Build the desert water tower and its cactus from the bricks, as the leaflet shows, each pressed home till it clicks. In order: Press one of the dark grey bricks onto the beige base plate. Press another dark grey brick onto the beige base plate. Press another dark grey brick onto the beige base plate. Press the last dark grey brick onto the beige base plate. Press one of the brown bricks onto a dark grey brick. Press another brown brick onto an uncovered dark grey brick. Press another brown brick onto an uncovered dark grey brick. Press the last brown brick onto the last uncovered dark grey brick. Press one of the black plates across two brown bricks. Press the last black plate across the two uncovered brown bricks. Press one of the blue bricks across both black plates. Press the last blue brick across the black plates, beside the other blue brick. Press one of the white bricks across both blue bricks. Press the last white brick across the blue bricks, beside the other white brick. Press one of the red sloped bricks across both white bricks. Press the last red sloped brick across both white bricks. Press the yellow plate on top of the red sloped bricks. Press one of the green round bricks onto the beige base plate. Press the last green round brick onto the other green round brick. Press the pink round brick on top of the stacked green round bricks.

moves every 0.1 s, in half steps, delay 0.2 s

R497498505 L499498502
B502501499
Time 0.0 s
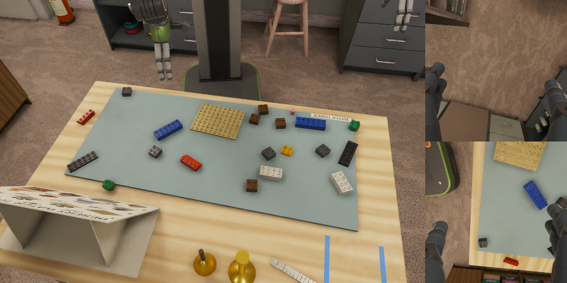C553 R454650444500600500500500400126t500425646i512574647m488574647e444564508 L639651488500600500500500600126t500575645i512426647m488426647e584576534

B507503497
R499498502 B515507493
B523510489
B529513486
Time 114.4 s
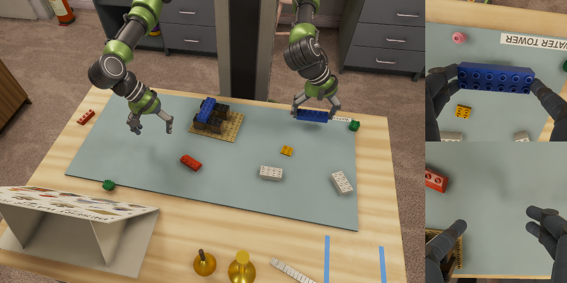C553 R442680399500600500401500512078t500452645i512547646m488547646e448610483 L567686414500600500598500478089t500552645i512446647m488446647e567614501

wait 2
L484494503500510500500
L464488505500524500500
L427478507500546500500
L398470508500564500500
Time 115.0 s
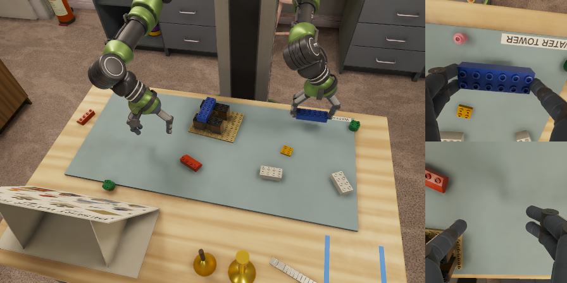C553 R442680399500600500401500512078t500452645i512547646m488547646e448610483 L566686414500600500597500475089t500552645i512446647m488446647e568614501

L376466510500578500500
L366466511501586502500
L360470513501590502500
L359472511501590502500
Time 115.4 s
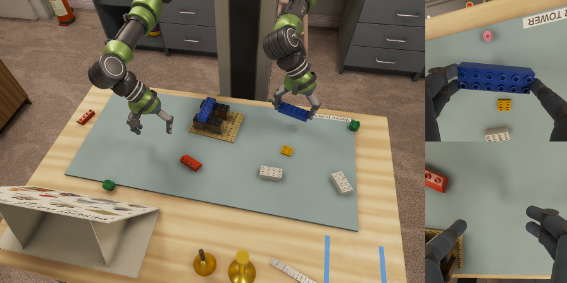C553 R442680399500600500401500512078t500452645i512547646m488547646e448610483 L549681415501600500582499442089t500552645i512446647m488446647e571614502

L357474511501590502500
L357476511501590502500
L357478511501590502500
L359482511500590500500
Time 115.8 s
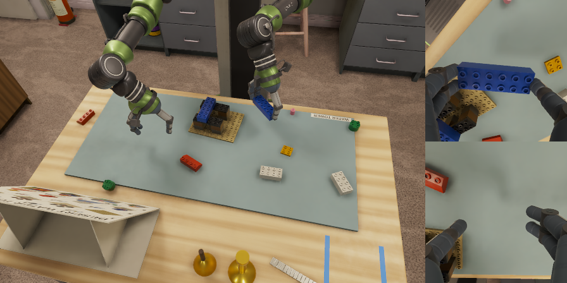C553 R442680399500600500401500512078t500452645i512547646m488547646e448610483 L526677417501600500542500409089t500552645i512446647m488446647e574614498

L365488509501586502500
L376496510501580502500
L400510507501564502500
L427524507501546502500
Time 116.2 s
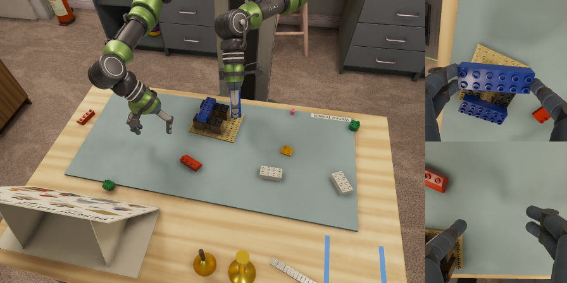C553 R442680399500600500401500512078t500452645i512547646m488547646e448610483 L503674419502600500493500400089t500552645i512446647m488446647e571615492

L459532504501526502500
L482532503
L496522501
hold
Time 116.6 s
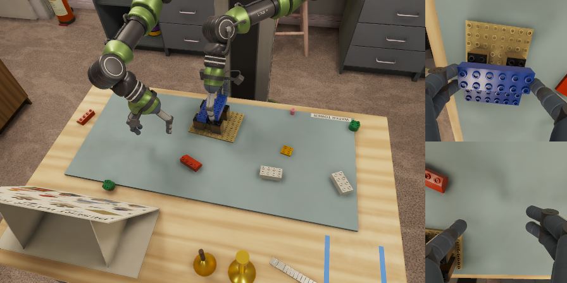C553 R442680399500600500401500512078t500452645i512547646m488547646e448610483 L491678419502600500467500405089t500552645i512446647m488446647e566615487

hold
hold
L495504504498502501500
L492510507499502502500
L490512507
